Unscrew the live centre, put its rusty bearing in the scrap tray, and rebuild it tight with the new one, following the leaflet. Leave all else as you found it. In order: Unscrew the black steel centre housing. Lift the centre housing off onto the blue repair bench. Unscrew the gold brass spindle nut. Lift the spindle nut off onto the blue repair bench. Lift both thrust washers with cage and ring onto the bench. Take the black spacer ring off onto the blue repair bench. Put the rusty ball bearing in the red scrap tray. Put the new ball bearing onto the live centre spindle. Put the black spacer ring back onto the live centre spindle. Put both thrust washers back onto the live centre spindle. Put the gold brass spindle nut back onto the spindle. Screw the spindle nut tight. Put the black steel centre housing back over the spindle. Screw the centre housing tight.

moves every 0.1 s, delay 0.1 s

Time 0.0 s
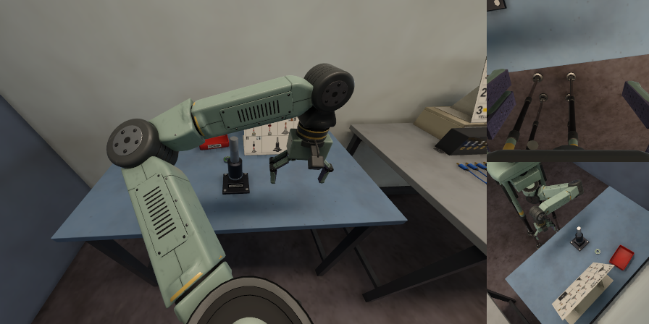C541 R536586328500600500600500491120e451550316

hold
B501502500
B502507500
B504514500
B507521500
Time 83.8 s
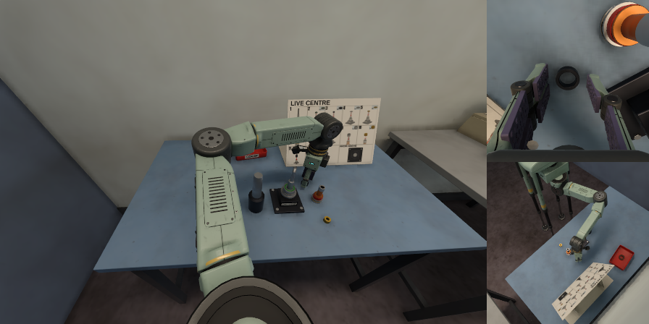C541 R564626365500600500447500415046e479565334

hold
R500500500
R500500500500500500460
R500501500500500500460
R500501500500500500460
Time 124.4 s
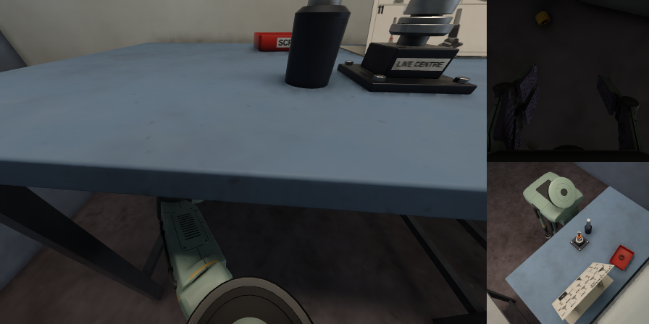C541 R504691400496595530599501511071e450600320

R494506511500494500464
R488511521501488500500
R485514525501485500500
R485513525502485500500
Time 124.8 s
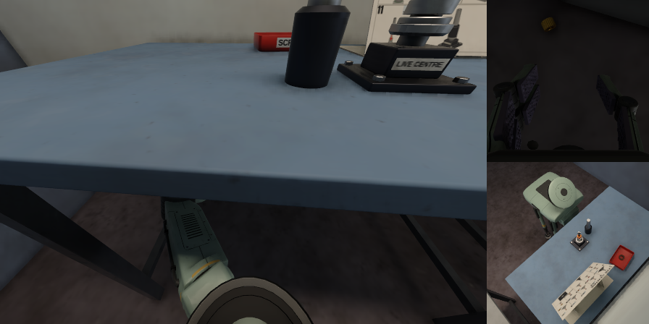C541 R502693405493595530598501520067e453602321

R485514526502484500500
R486514526501485501500
R485514527501485501500
R486513524502486500500
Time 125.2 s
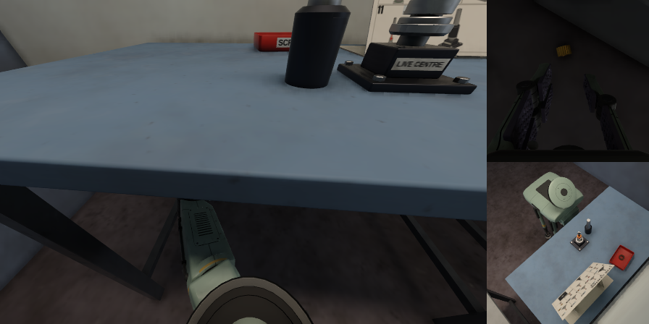C541 R495699416486595529591501541034e463606325

R491508514502491500500
R497503505
hold
hold
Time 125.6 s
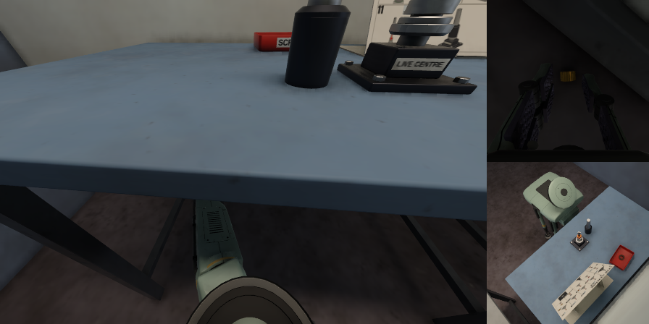C541 R492703422483594528585500553035e471610328

hold
R500502501
R499504502500499500500
R499506501
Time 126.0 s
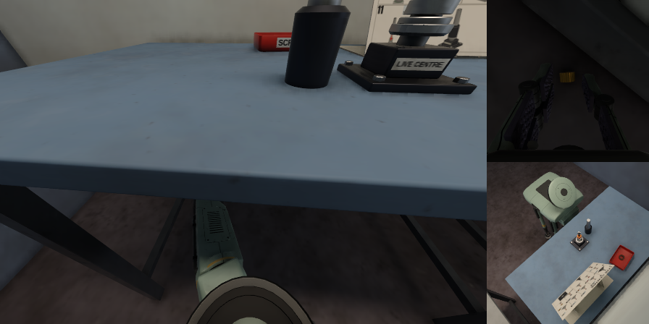C541 R492704422483594528585500553035e471610328

R499506501
R499506501
R499505502500499500500
R499506502
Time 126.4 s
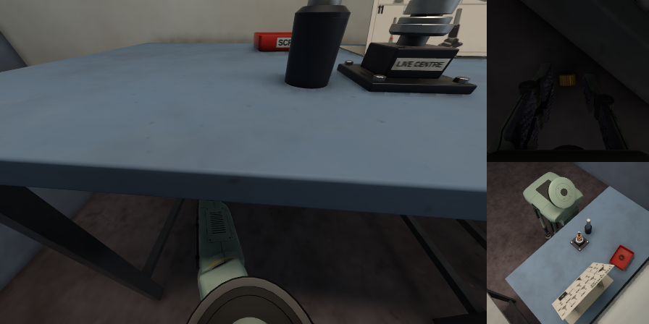C541 R491706423482594528584500554035e473611328

R500506501
R499506501
R499505502
R499505502500499500500
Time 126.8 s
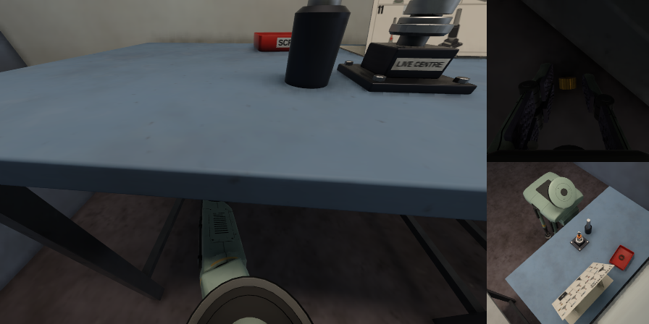C541 R491708424482594528584500554035e476613328

R499505501
R499506501
hold
hold
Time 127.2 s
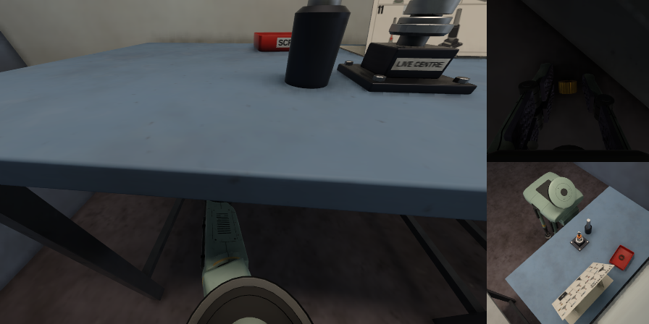C541 R490710424482594528583500555035e479614329

hold
hold
R500500500500500501482
hold
R500500500500500500500
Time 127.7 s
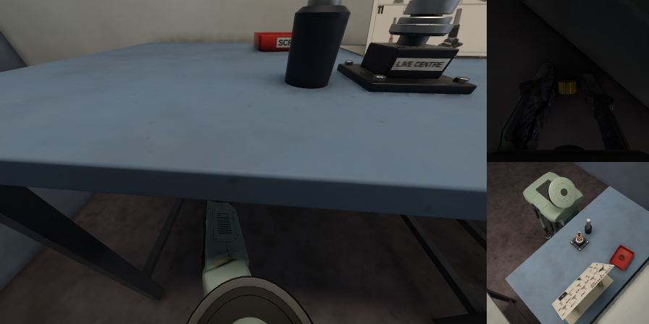C541 R491711424481594528583500555031e479614329

hold
hold
hold
R500500500500500500494
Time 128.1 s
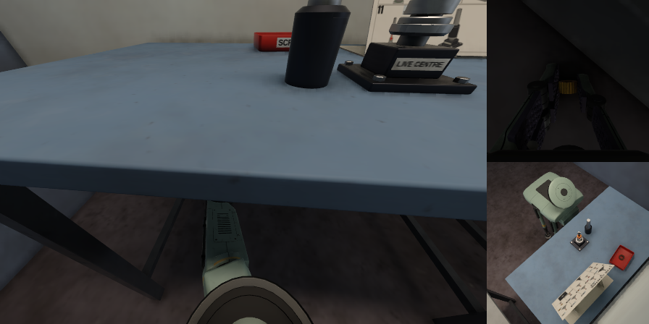C541 R490711424481594528583500555021e479614329

hold
hold
hold
hold
R500494496
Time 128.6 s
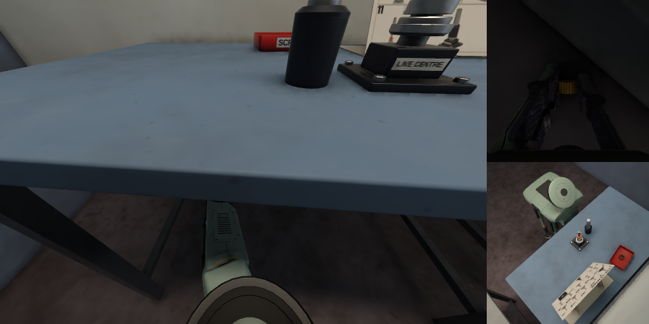C541 R490711424481594528583500555021e479614329

R500488492
R499485490
R499485490
R498485490
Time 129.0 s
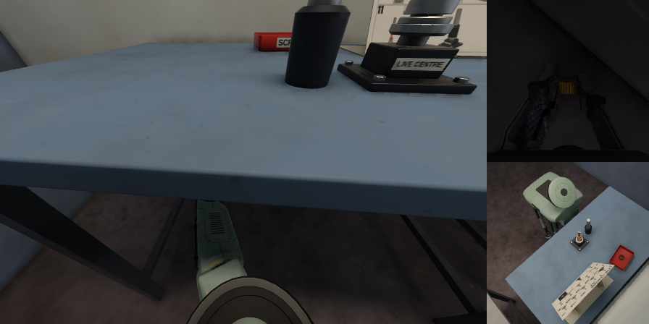C541 R490707422481594528583500555021e472611328

R499486490
R499486490
R499487491
R499492494
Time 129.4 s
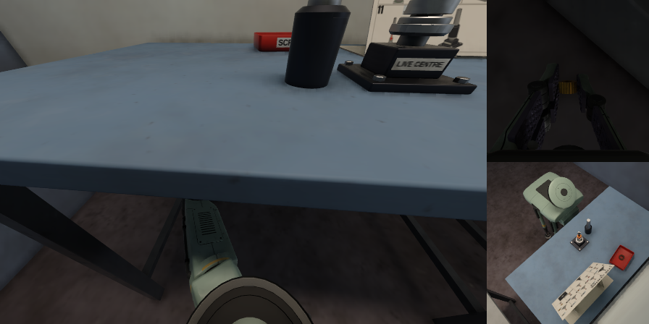C541 R490700417481594528583500555021e464607326

R500497497
hold
hold
B499500500
B495500500
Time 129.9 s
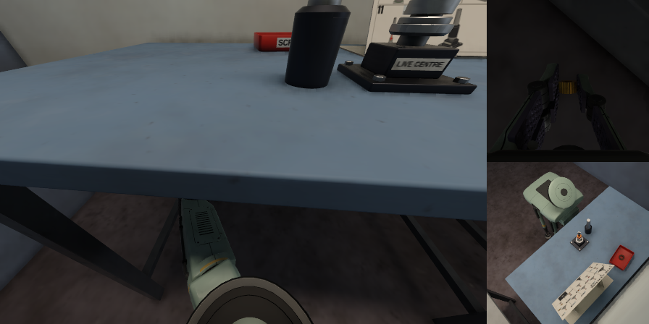C541 R490698416481594528583500555021e461605325

B487500500
B477500500
B468500500
B460500500
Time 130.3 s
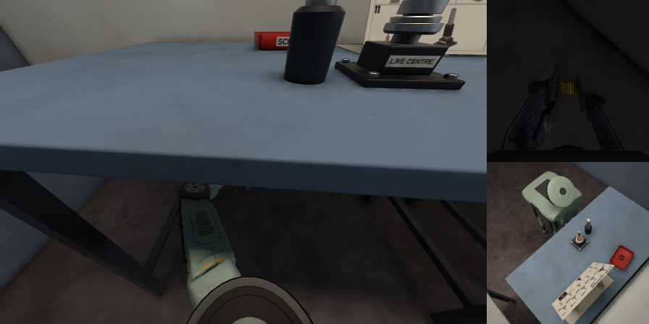C541 R490698415481594527583500555021e462605325

B451500500
B445500500
B440500500
B436500500
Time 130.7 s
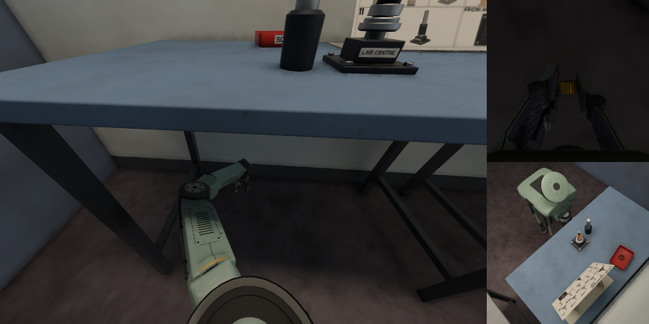C541 R490698416481594528583500555021e462605325

B431500499
B430500499
B430500500
B431500500
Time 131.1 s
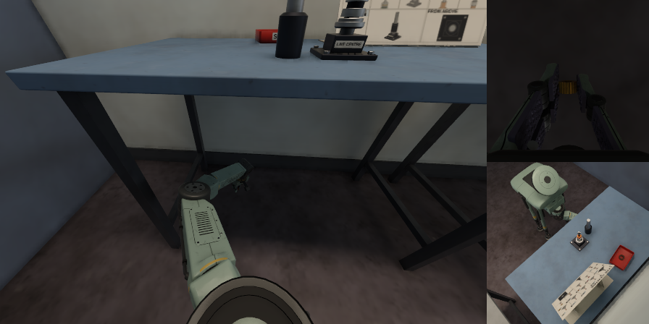C541 R490698416481594528583500555021e461605325

B432500500
B434500500
B439500500
B447500500
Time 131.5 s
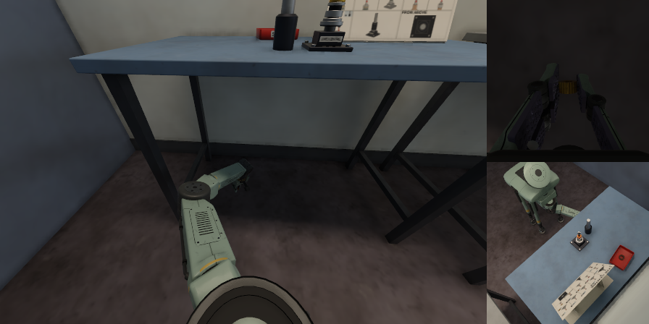C541 R490698416481594528583500555021e461605325

R500501500 B452500500
B460500500
B468500500
B478500500
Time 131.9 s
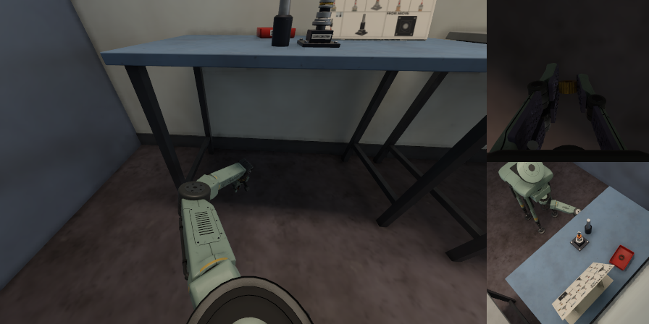C541 R490698416482594528583500555021e461605323

B487500500
hold
hold
B500500500
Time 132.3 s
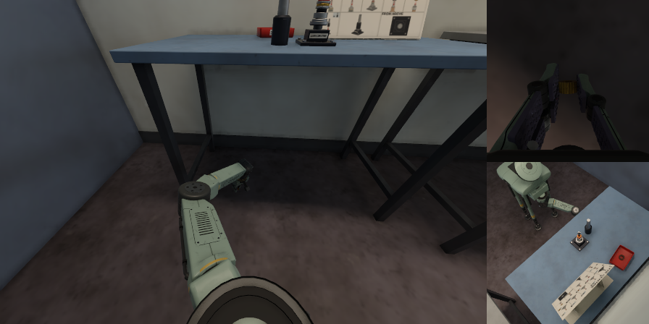C541 R490698416482594528583500555021e462605325

Re501496502
Re502490504
Re503487505
R504501492497499497500
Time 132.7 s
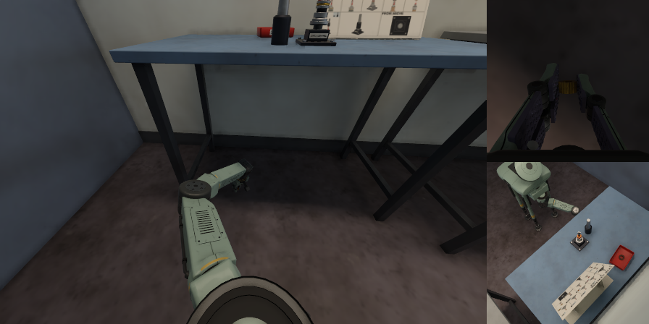C541 R490698416481594528583500555021e462604326

R510504476490497492500e493497497
R515507464485496488500
R518507460484496486500
R519508457483496485500
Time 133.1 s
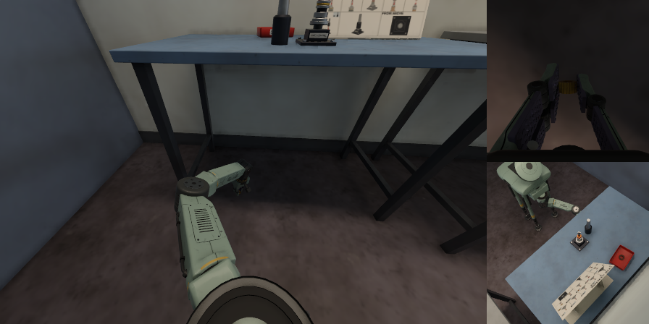C541 R493700407490598516581499558021e460602325

R518507457482495486500
R518507459482495486500
R518507459483496486500
R518507459483496486500
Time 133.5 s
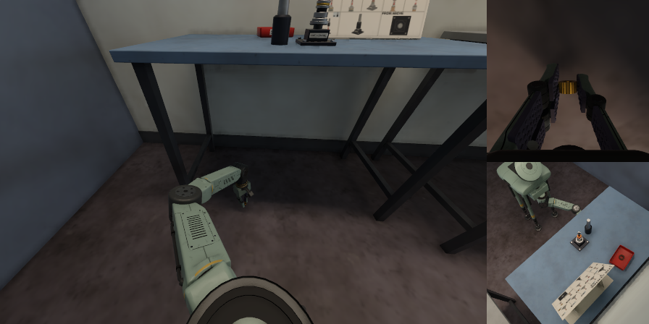C541 R501703390510599492577498564021e455607321

R518507458483495485500
R519507458482495485500
R518506459483496486500e497513492
R515505467486497489500e499505496
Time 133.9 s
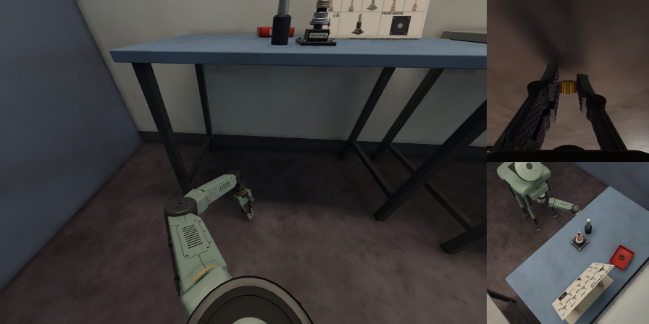C541 R508706372531590470572498570021e452615316

R507502482492498494500e499501498
hold
hold
hold
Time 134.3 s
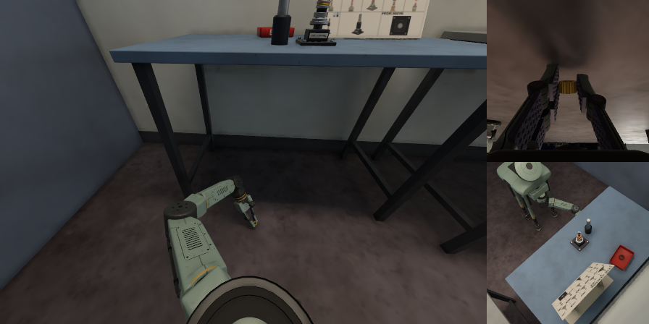C541 R512707363541582460569500572021e452616315

R500501501
R500503500e501498502
R500505500e502498502
R500505500e502500501
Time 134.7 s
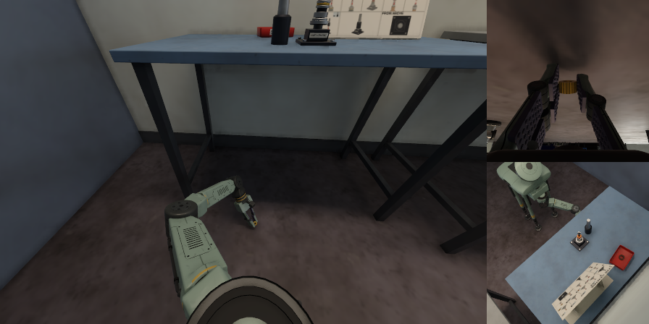C541 R512707363541582460569501572021e452616315

R500505500e502501500
R500505500
R500503500
hold
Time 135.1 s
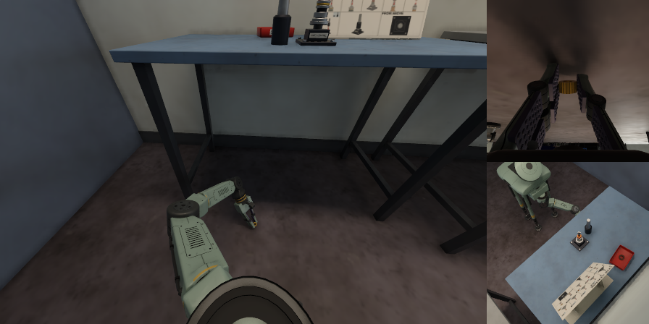C541 R512710363541582460569501572021e453616316

hold
R500500500500500500515
hold
hold
hold
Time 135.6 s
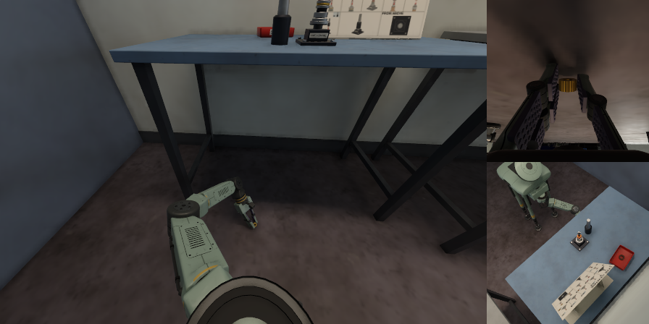C541 R512710363541582460569501572025e453617316

hold
hold
hold
hold
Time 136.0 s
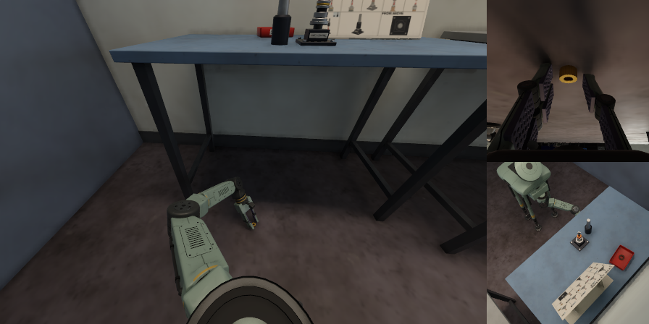C541 R512710363541582460569501572036e453617316

R501499500508500508500
R502498499516500516500
R502496498519500520500
R502496497519500520500
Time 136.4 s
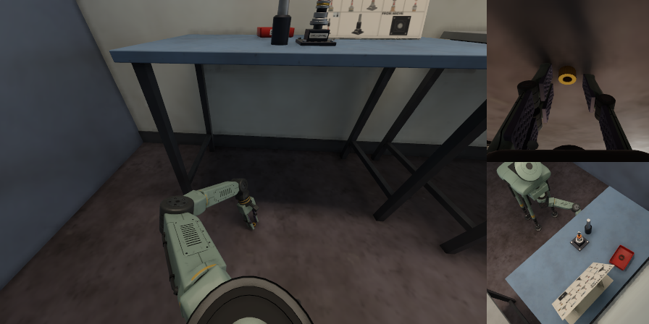C541 R513710363528592473569500572036e450611316

R503495497519500520500
R502495497518500518500
R502496499511500511500
hold
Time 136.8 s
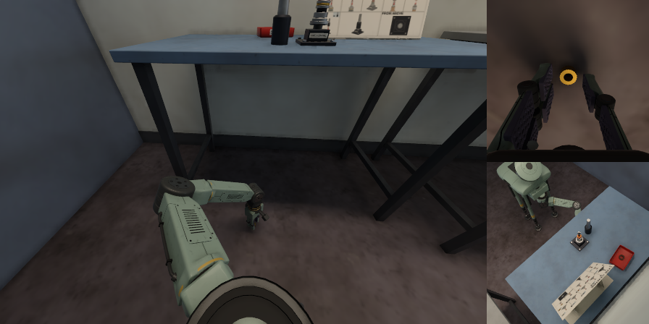C541 R514708362502600499570500572036e450595321

hold
hold
R500505500
R499509500
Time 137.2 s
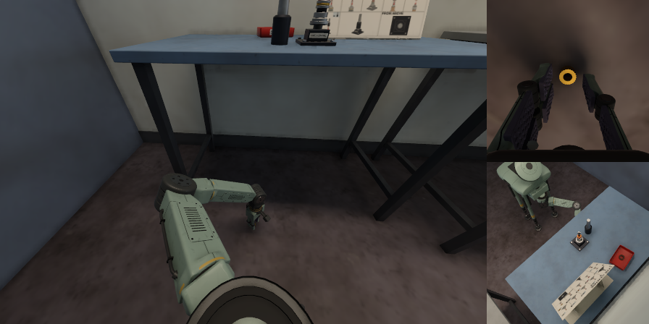C541 R514708362500600500569500572036e452594322

R499510500
R500508500
R501505500
R500502500
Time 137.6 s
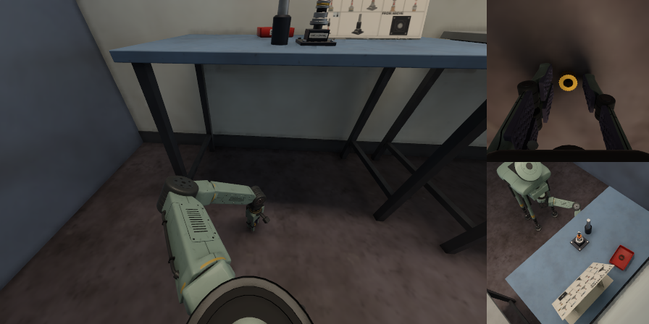C541 R514711362500600500569500572036e452596322

hold
R500500500500500500464
hold
R500501500
hold
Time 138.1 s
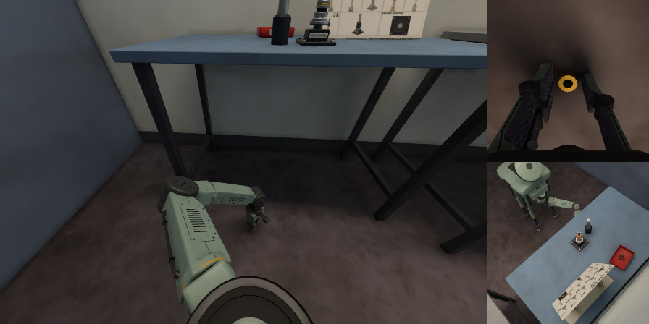C541 R514712362500600500569500572032e453597322

hold
R500500500
hold
hold
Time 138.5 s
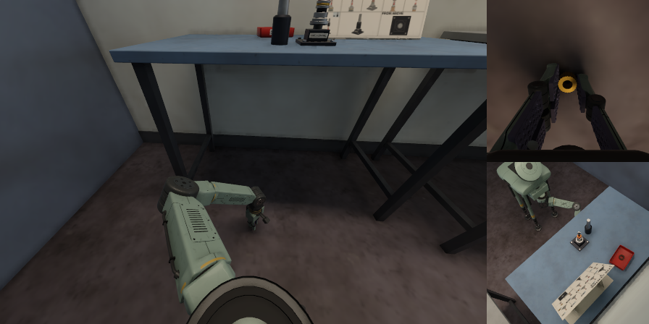C541 R514712362500600500569500572020e453597322

hold
hold
hold
hold
R500492500500499500500
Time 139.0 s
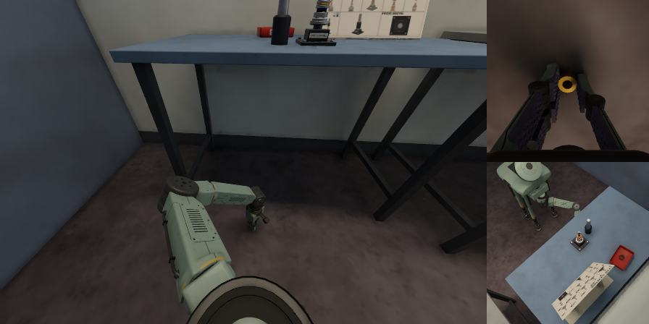C541 R514712362500600500569500572020e453597322

R500482500500495500500
R501467499500485500500
R503457496500474500500
R506451492500468500500e488477494
